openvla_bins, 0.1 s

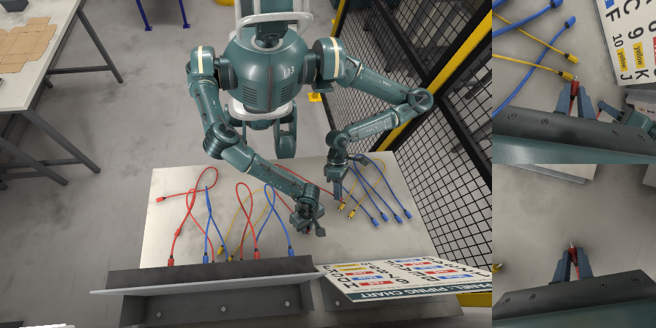R 214 231 867, 15 66 74, -85 46 -24, 14. L 334 114 881, 14 93 33, -55 35 -75, 14. Base. Camera 887, -2 -49 -87

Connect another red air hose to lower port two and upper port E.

128 122 119 128 128 128 0 128 128 128 128 128 128 0 128 128 128
